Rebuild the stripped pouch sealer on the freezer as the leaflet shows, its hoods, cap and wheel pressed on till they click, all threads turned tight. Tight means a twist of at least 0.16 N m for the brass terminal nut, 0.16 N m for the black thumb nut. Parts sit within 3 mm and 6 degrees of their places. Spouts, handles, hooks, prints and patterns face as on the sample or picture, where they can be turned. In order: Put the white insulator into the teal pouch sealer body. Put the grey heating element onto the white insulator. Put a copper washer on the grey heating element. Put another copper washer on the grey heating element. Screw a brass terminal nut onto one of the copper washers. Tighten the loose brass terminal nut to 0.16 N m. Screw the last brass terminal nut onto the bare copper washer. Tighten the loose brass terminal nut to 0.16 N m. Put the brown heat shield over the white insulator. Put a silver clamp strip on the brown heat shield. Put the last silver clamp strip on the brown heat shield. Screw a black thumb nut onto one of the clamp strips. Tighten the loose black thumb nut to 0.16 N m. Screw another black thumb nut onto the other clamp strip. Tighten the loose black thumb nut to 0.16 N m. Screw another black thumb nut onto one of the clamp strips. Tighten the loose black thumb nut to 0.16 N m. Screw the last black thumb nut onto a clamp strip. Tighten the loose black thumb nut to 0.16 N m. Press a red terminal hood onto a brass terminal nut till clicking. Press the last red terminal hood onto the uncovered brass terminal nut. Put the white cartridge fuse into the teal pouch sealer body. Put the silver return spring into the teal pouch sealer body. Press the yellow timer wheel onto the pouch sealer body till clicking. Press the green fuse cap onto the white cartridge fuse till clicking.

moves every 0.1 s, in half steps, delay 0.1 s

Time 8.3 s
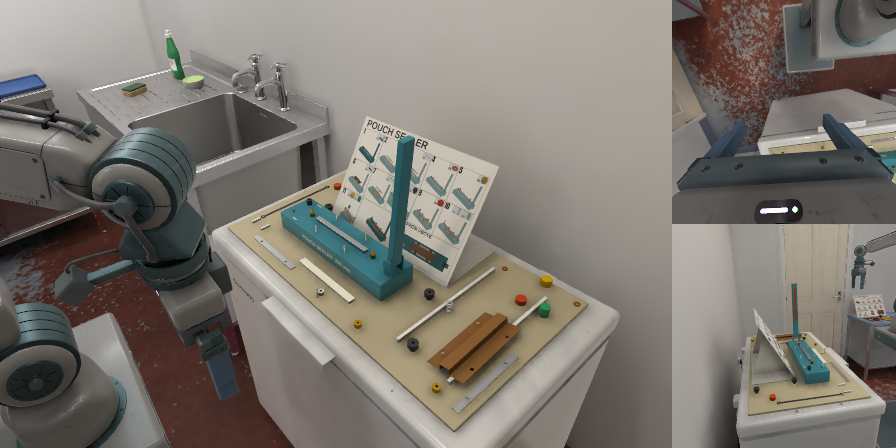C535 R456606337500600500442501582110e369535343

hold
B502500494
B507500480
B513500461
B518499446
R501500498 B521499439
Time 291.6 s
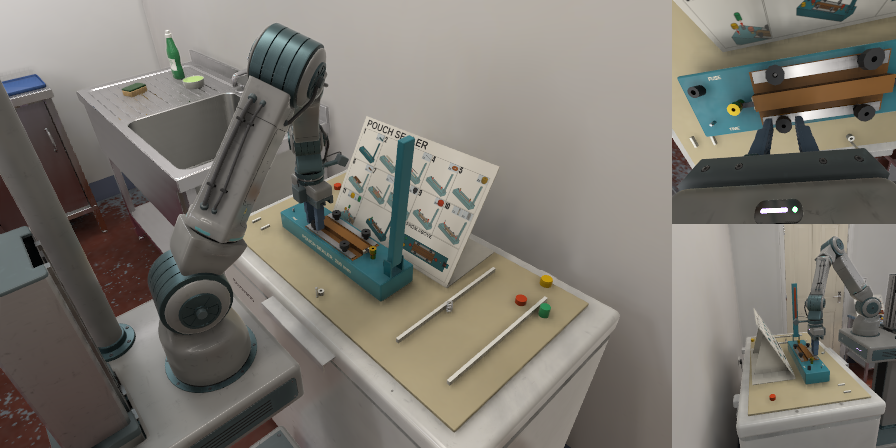C535 R476669489501600500580499440031e480552423

R500500500500394500500
R500500500500402500500
R500500500500440500500
hold
R498500499500498500500
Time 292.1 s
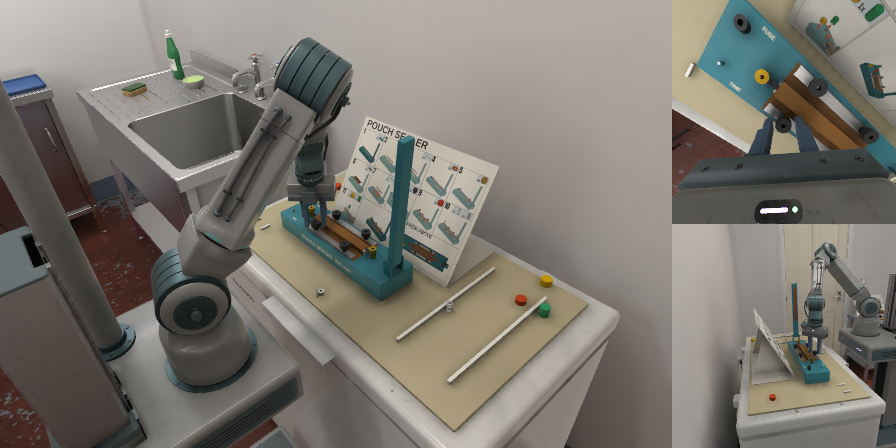C535 R477669489502600500600498492031e488556421

hold
R500500500500500500483
hold
hold
hold
R500500500500508500492
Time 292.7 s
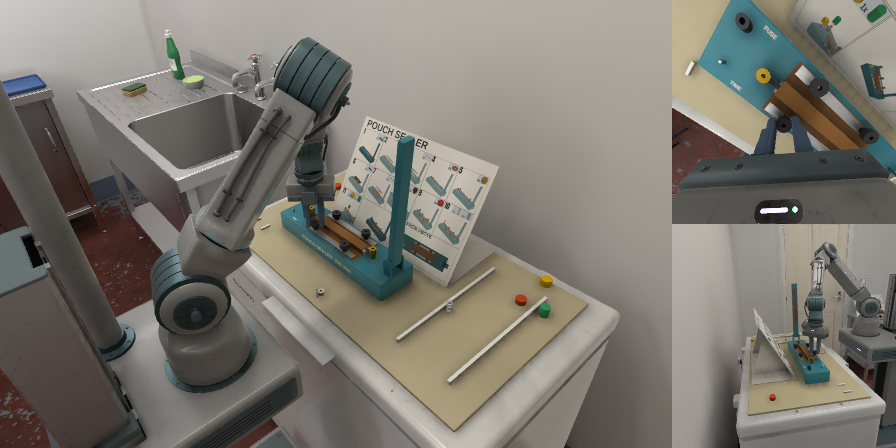C535 R476669488502600500600498492022e487556421

R500500500500544500500
R500500500500582500500
R500500500500602500500
R500500500500606500500
R500500500500606500500
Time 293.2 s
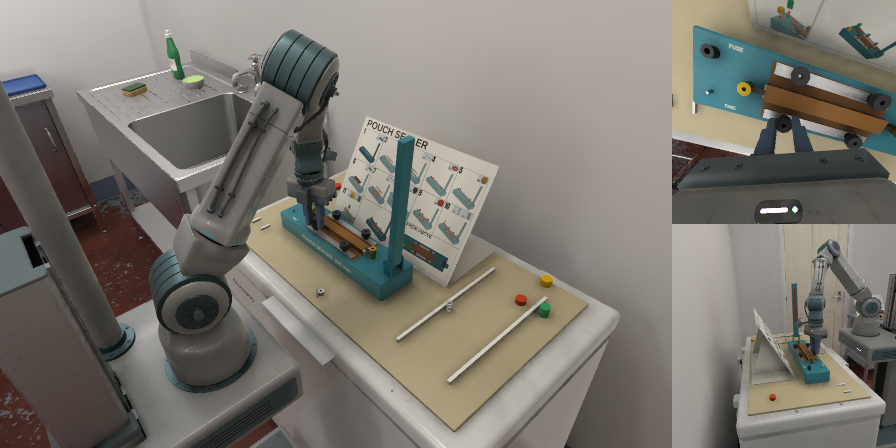C535 R476669488501600500577499436022e480552423

R500500500500604500500
R500500500500604500500
R500500500500604500500
R500500500500606500500
R500500500501606498500
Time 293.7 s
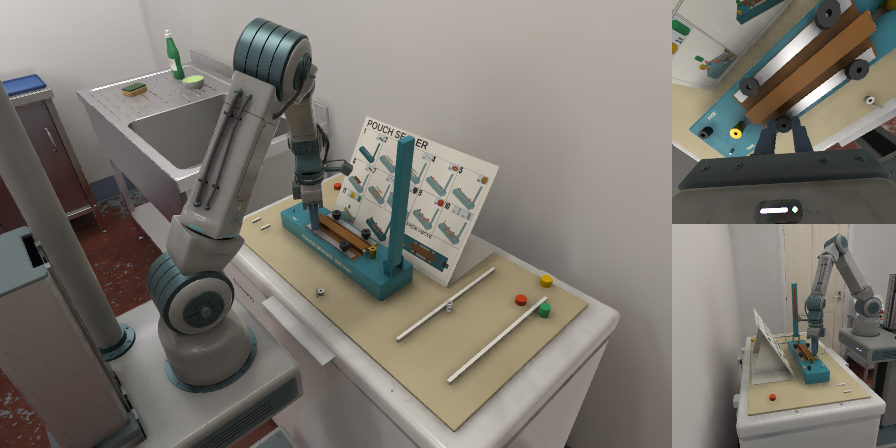C535 R476669489501600500479500402022e470549427

R501500498501604498500
R501500498500604500500
R501500498500606500500
R501500498500606500500
R501500498500604500500
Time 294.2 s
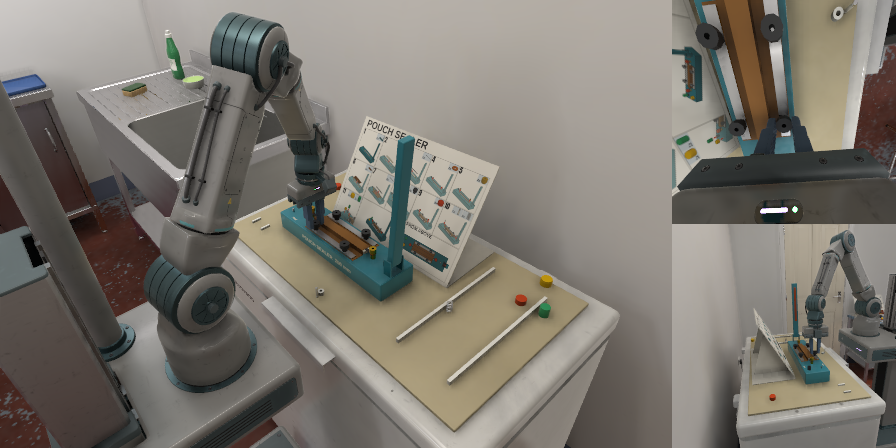C535 R476669489500600500407500464022e462547430

R501500498498604499500
R501500498498606499500
R500500500498606499500
R500500500498604499500
R498500499500604500500
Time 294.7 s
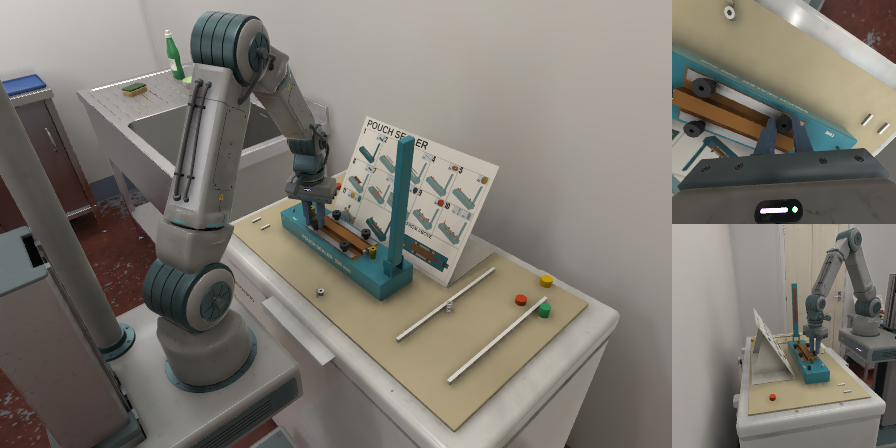C535 R476669489500600500418500558022e455546433

R498500499500604500500
R498500499498604499500
R500500500500606500500
R500500500500606500500
R500500500500604500500
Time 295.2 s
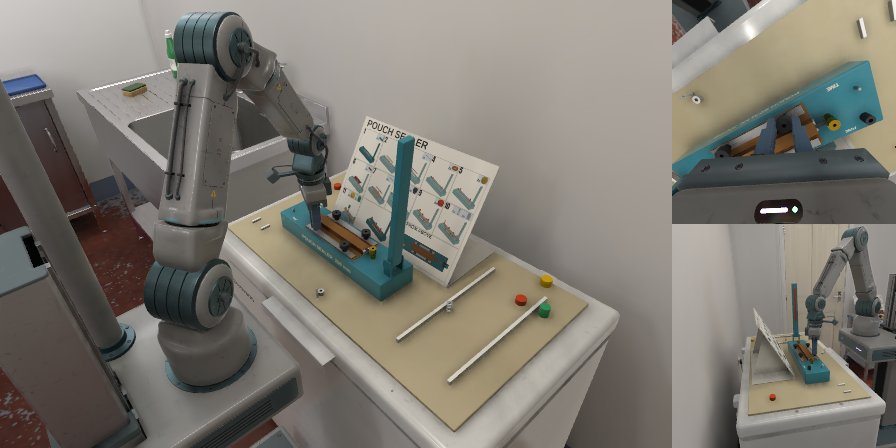C535 R476669489500600501493499600022e448546436

R500500500500604500500
R500500500500606500500
R500500500500606500500
R500500500500604500500
R500500500500604500500
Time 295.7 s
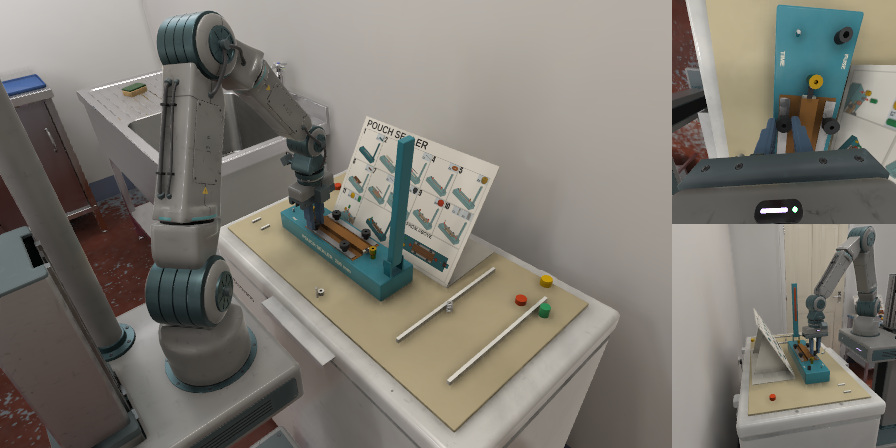C535 R476669488500600500580499561022e440547440

R500500500500606500500
R500500500500606500500
R500500500500604500500
R500500500500598500500
R500500500500562500500
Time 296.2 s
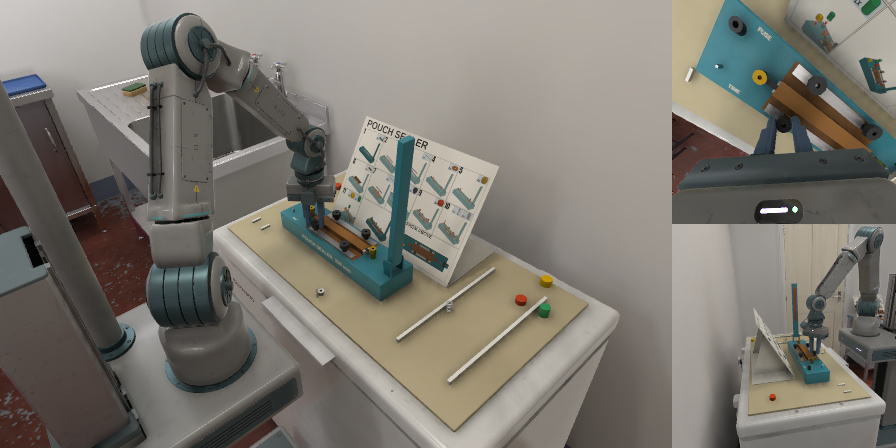C535 R476669488500600500592500460022e432549444

hold
hold
hold
R502500501500500500510
R502500501500500500509
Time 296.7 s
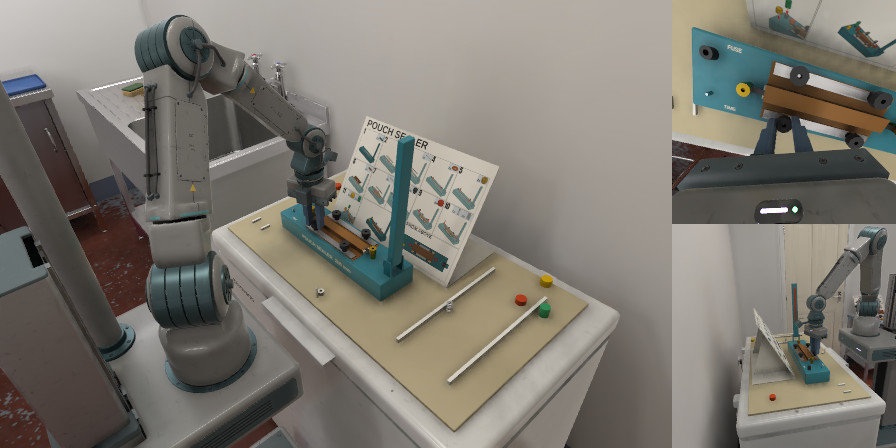C535 R476669488500600500587500451032e431549444

hold
hold
R498500499500476500500
R498500499500434500500
R501500498500406500500
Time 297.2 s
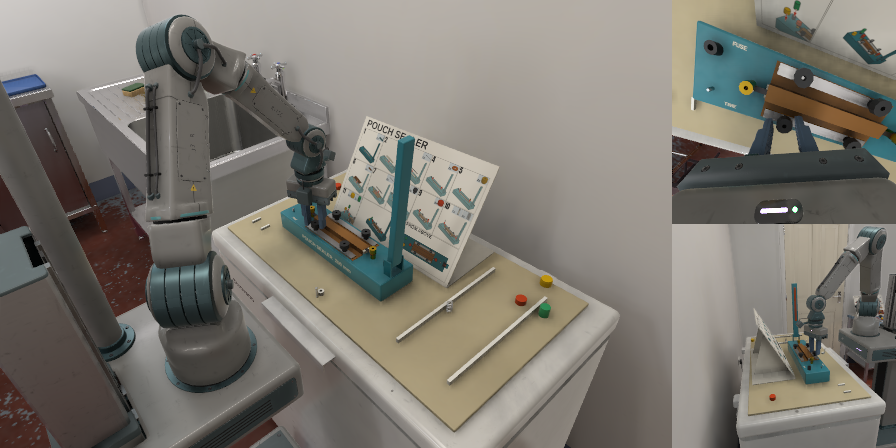C535 R476669489501600500596500472031e433549443

R501500498499396502500
R500500500499394502500
R500500500500394500500
R500500500502396501500
R500498500502396501500
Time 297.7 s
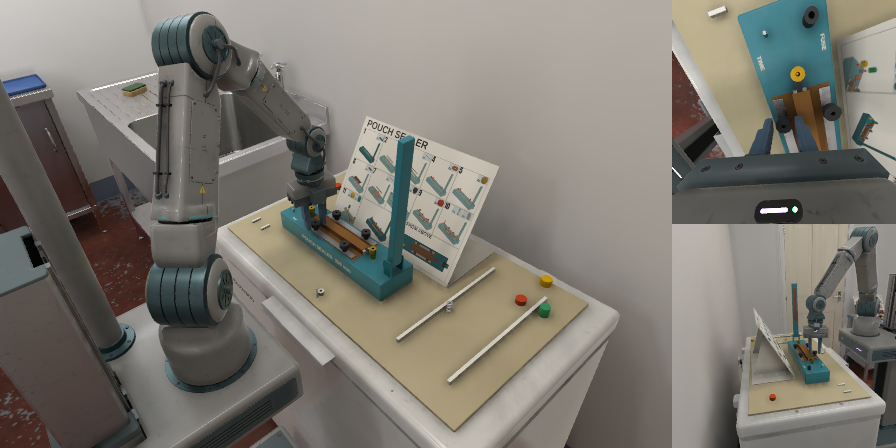C535 R476669488500600500570500571031e442547439

R500498500500396500500
R500500500500394500500
R500500500500394500500
R501500498500396500500
R500500500500396500500
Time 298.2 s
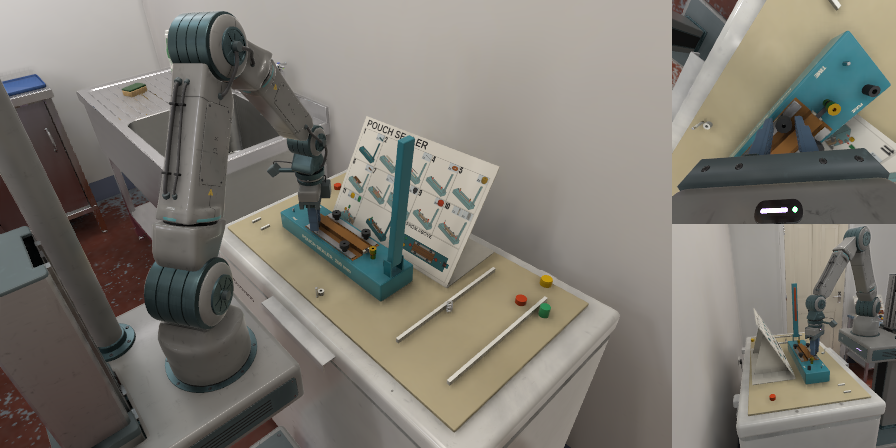C535 R476669488501600500488500599031e449546436

R500500500500396500500
R500500500500396500500
R500500500500394500500
R500500500500394500500
R500500500500396500500
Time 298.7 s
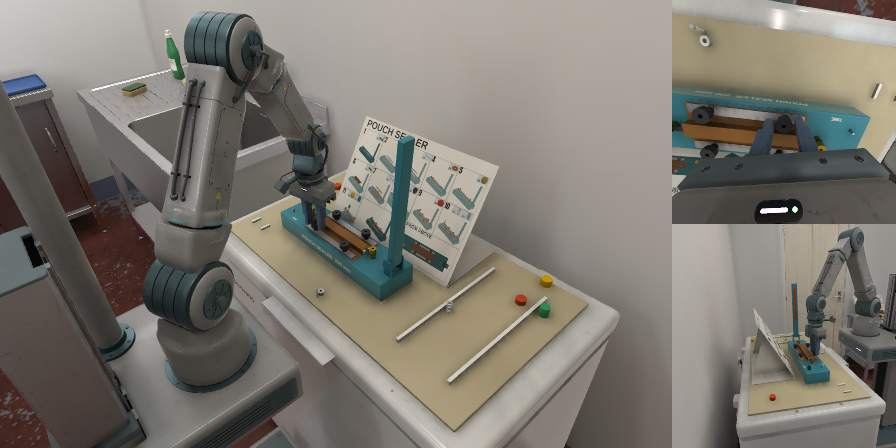C535 R476669489501600501407501536031e456546433

R501500498500396500500
R500500497498394499500
R498500499498394499500
R500500500499396502500
R502500501499396502500
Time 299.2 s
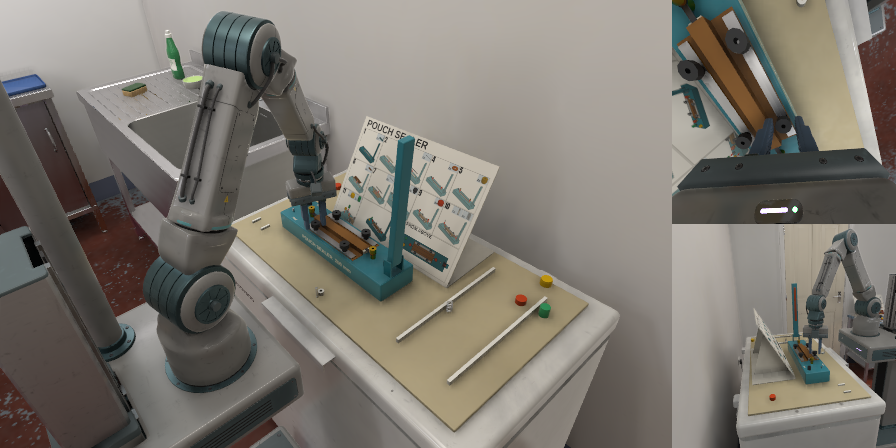C535 R476669488501600500419500442031e463547430

R500500500500396500500
R500500500500396500500
R500500500500396500500
R500500500502394501500
R500500500500394500500
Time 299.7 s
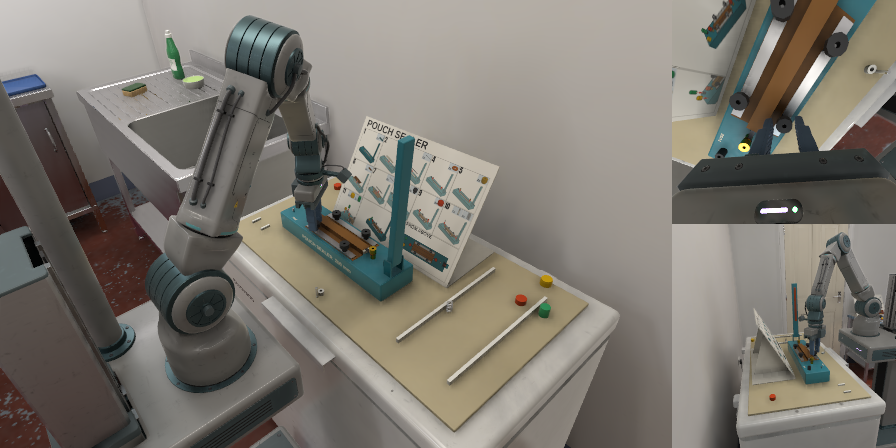C535 R476669489501600500504500400031e472549426

R501500498500396500500
R500500500500396500500
R500500500500394500500
R500500500500394500500
R500500500499396502500
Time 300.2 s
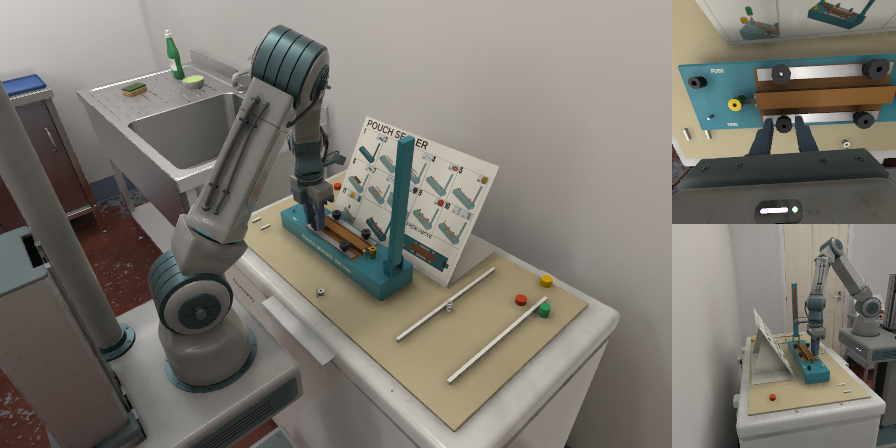C535 R476669489502600500586499448031e482553423

R500500500499396502500
R500500500500420500500
R500500500500460500500
hold
hold
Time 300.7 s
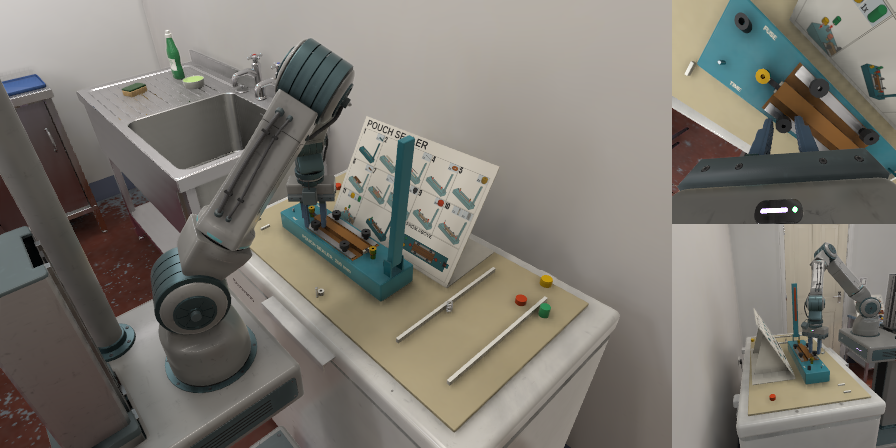C535 R477669489502600500600498493031e488557421

hold
R500500500500502500483
hold
hold
hold
R500500500500524500500
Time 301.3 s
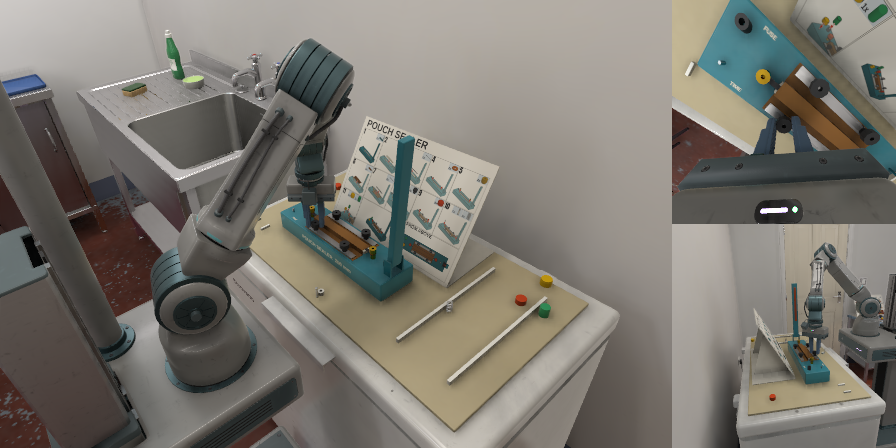C535 R476669489501600500600499492022e488557421

R501500498500564500500
R501500498500594500500
R500500500501604498500
R500500500501606498500
R500500500501606498500
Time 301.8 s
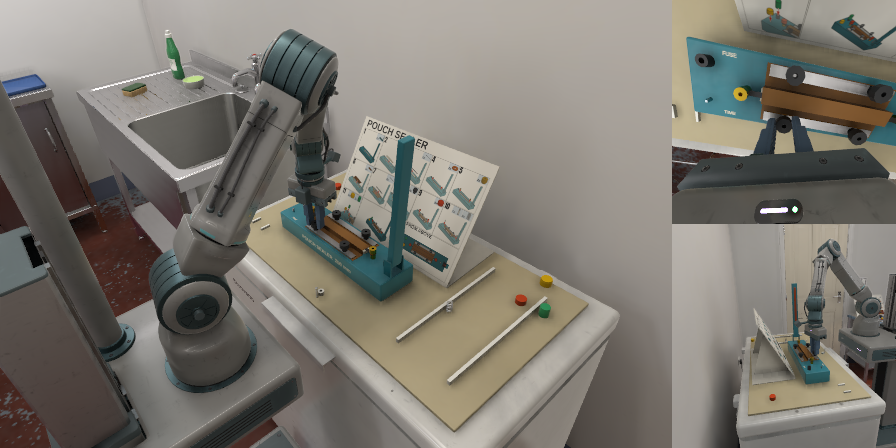C535 R476669489501600500570499429022e479552424

R500500500501604498500
R500500500501604498500
R500500500500606500500
R500500500500606500500
R500500500500604500500
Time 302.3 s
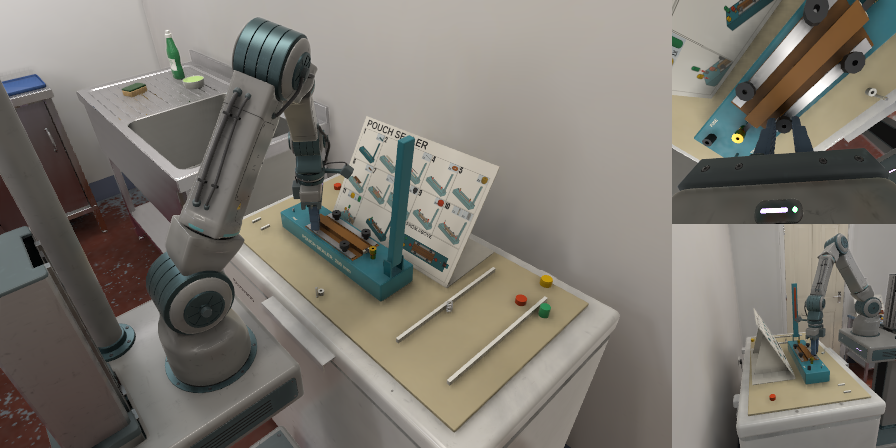C535 R476669489501600500469500405022e470548427

R500500500498604499500
R500500500498604499500
R500500500498606499500
R500500500498606499500
R500500500498604499500
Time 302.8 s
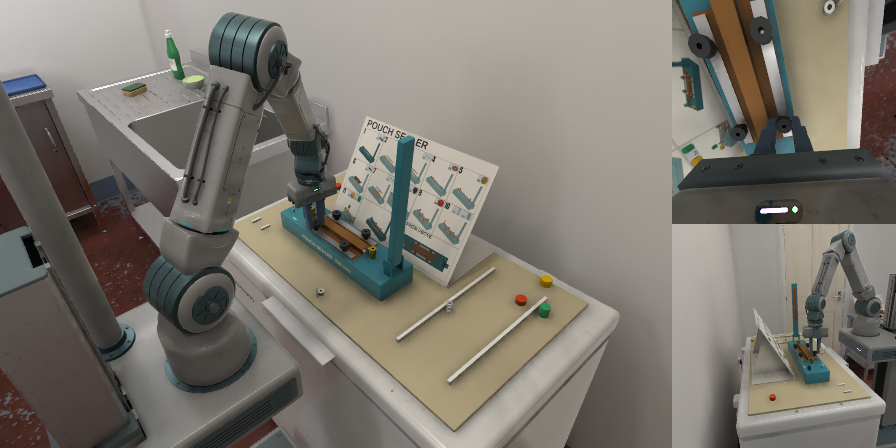C535 R476669488501600500407501464022e462547430

R500500500498604499500
R500500500500606500500
R500500500500606500500
R500500500500604500500
R500500500500604500500
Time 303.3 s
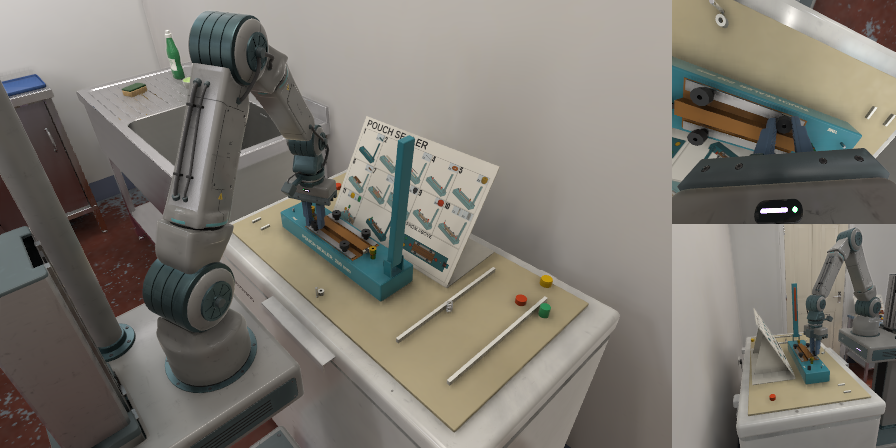C535 R476669488501600501418500558022e454546434

R500500500500606500500
R500500500500606500500
R500500500500604500500
R500500500500604500500
R500500500500604500500
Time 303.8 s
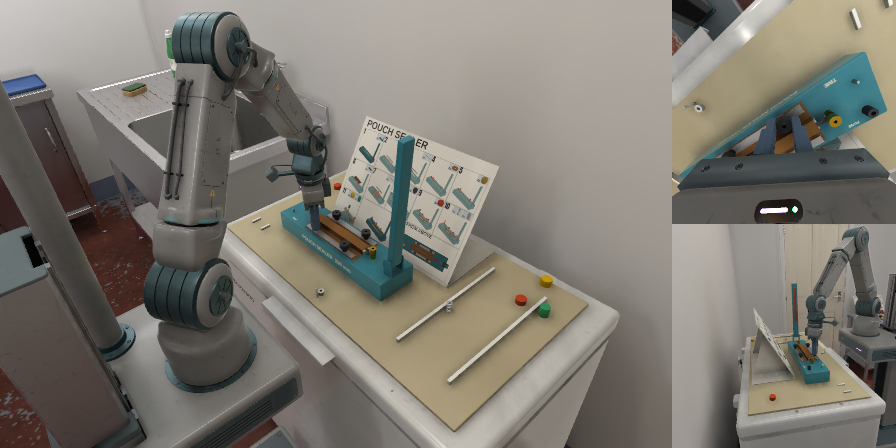C535 R476669489501600500513500599022e447546437

R500500500500606500500
R500500500500606500500
R500500500500604500500
R500500500500604500500
R500500500500606500500
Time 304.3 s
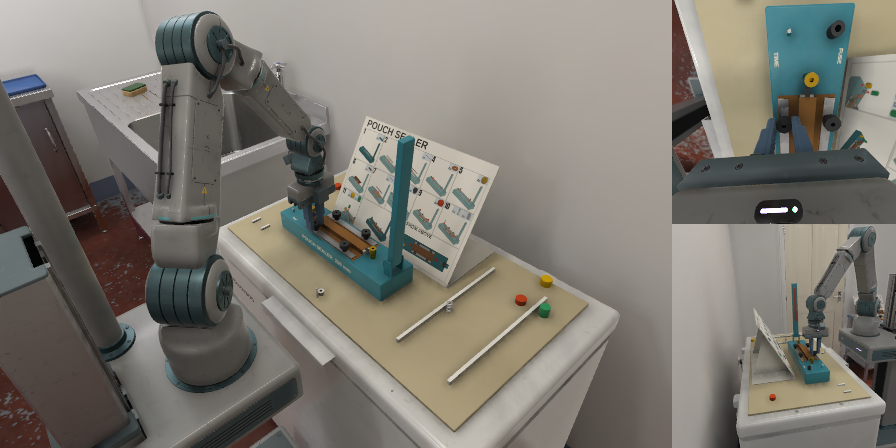C535 R476670489501600500585499553022e439547440

R500500500500606500500
R500500500500604500500
R500500500500604500500
R500500500500582500500
R500500500500540500500
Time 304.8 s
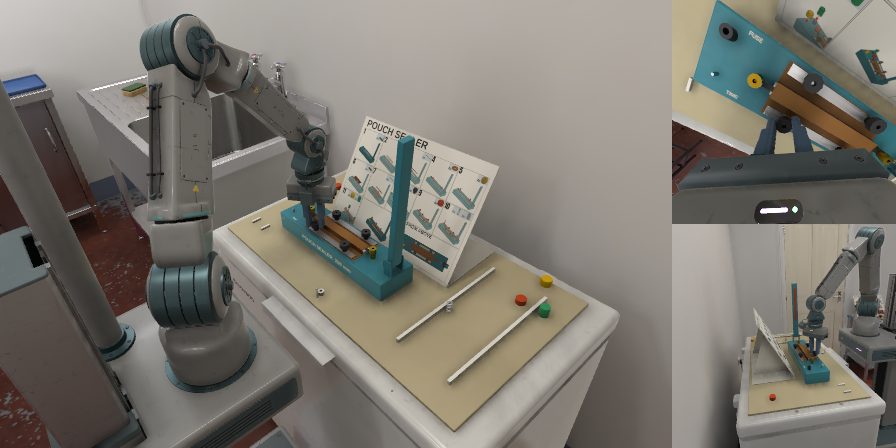C535 R476670489500600500592500460022e432550444

hold
hold
R500500500500500500510
R500500500500500500509
hold
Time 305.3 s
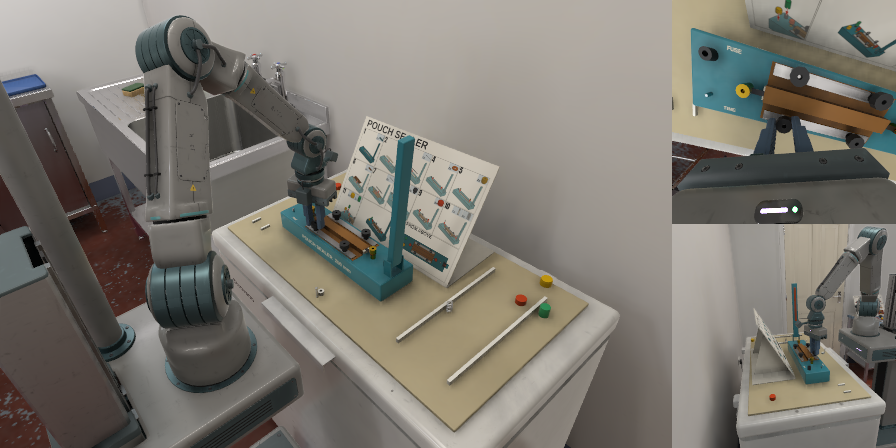C535 R476670489500600500587500451032e431550445

hold
R501500498500492500500
R501500498500456500500
R500500500500416500500
R500500500500398500500
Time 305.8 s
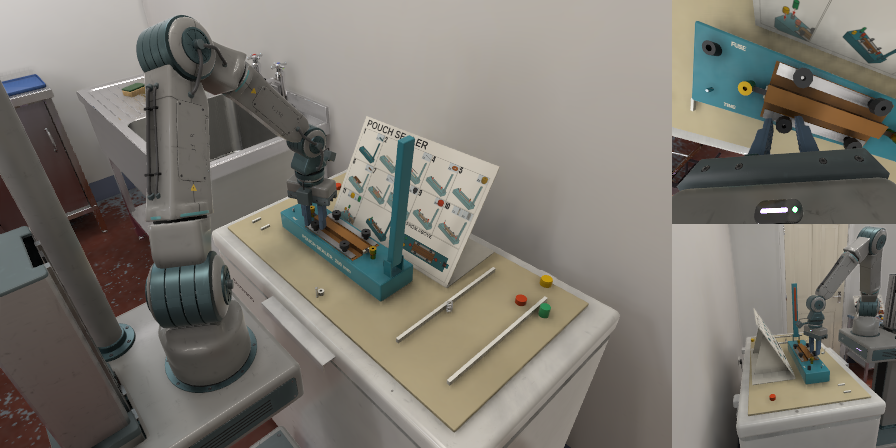C535 R476670489500600500598500481031e434549443

R500500500500396500500
R500500500500396500500
R500500497499394502500
R501500498499394502500
R500498500502396501500
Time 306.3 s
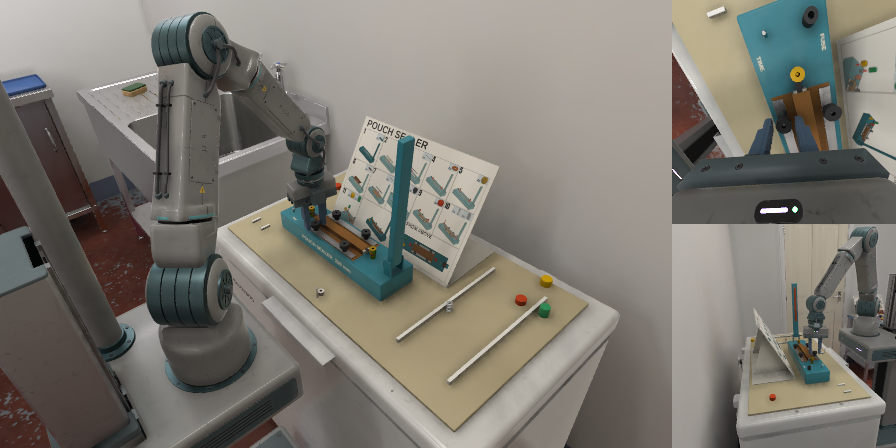C535 R476670488500600500576500564031e442547439

R500498500502396501500
R500500500500394500500
R500500500500394500500
R500500500500396500500
R501500498500396500500
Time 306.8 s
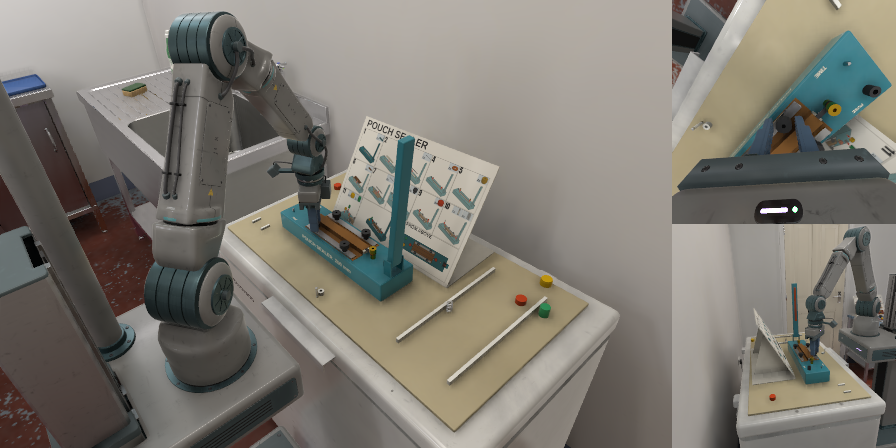C535 R476670489501600500479500598031e450546436

R500500500500396500500
R500500500500396500500
R500500500500394500500
R500500500500394500500
R500500500500396500500
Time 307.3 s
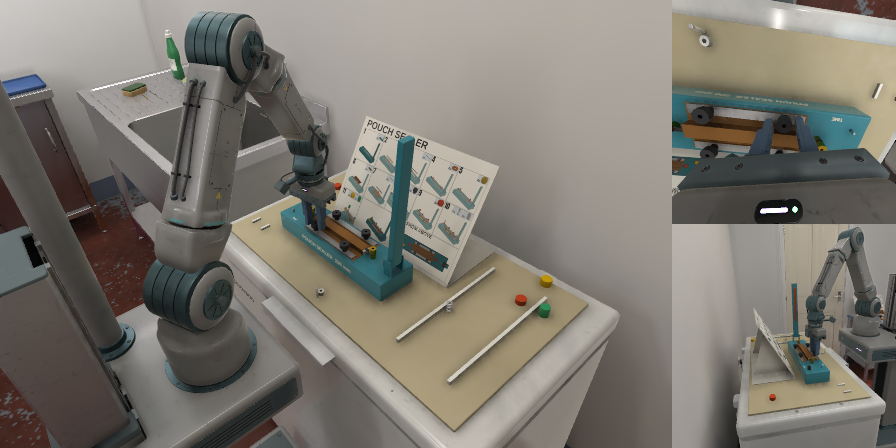C535 R476670489501600501411500545031e457546433

R498500499500396500500
R500500497498394499500
R501500498498394499500
R500500500500396500500
R500500500499396502500
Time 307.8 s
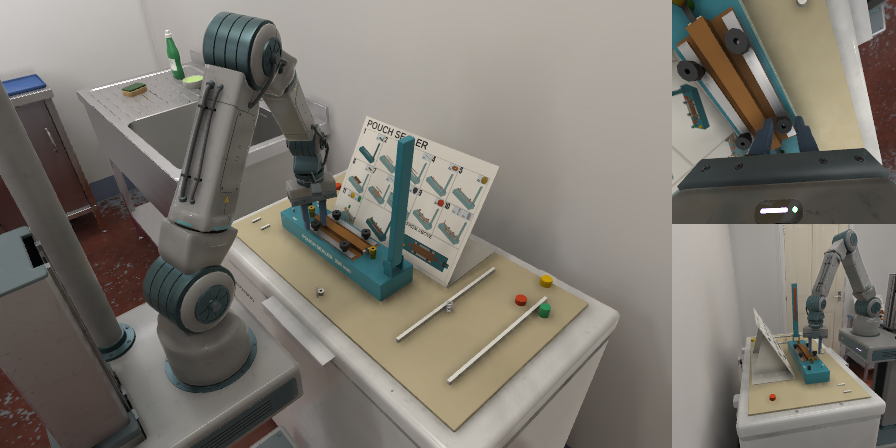C535 R476670488501600500413501450031e464547430

R500500500500396500500
R502500501500396500500
R500500500500394500500
R500500500500394500500
R500500500500396500500
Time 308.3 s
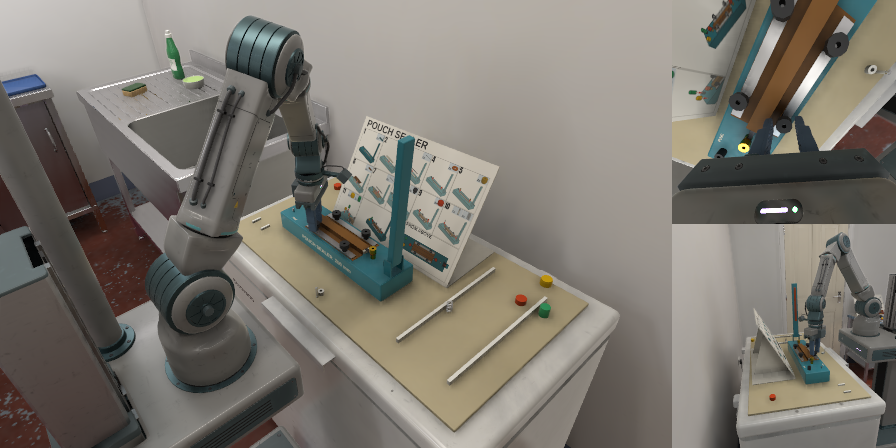C535 R476670489502600500504500400031e473549426

R500500500499396502500
R500500500499396502500
R500500500500396500500
R500500500502394501500
R500500500500394500500
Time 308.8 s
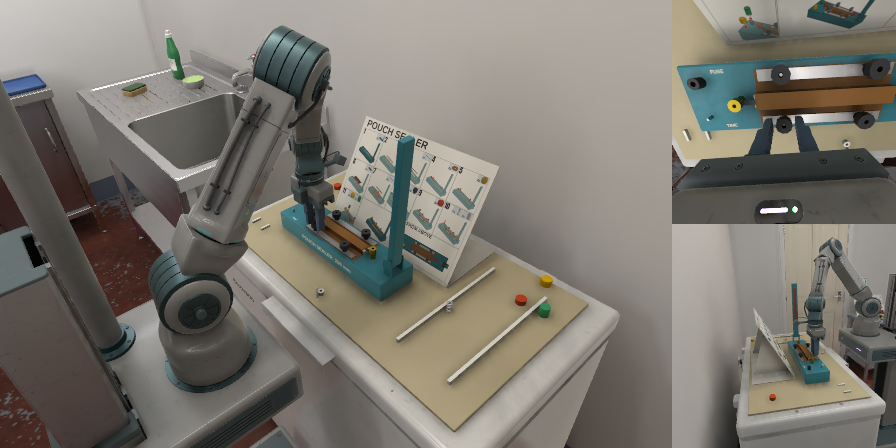C535 R476670489502600500580499440031e483554423

R501500498500402500500
R500500500500440500500
R500500500500480500500
hold
hold
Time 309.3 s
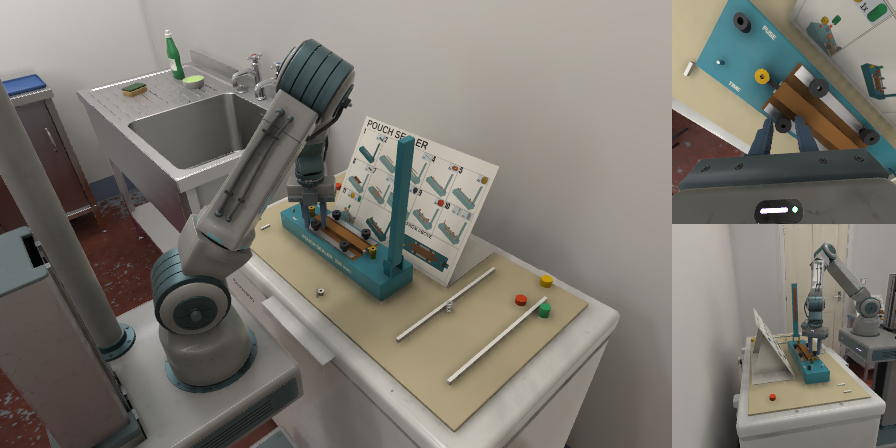C535 R477670489502600500600498492031e488557421

R498500499500500500483
hold
R500500500
hold
hold
hold
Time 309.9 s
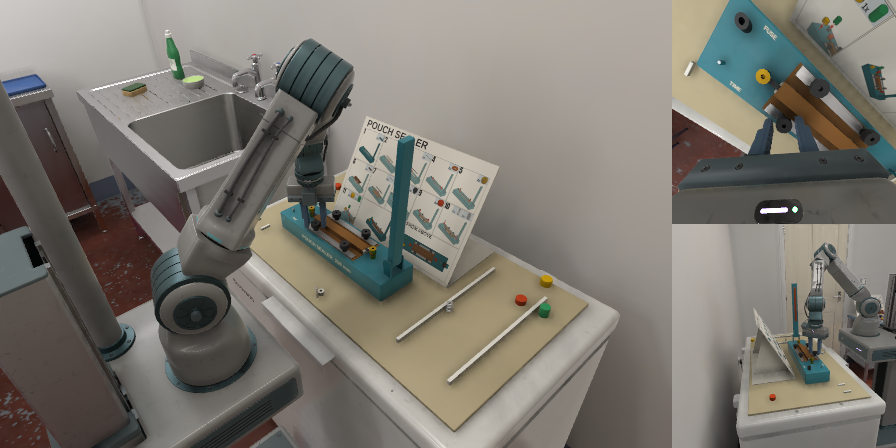C535 R476670489502600500600498492022e488557421

hold
hold
R500500500500508500500
R500500500500546500500
R500500500500586500500
R500500500500606500500
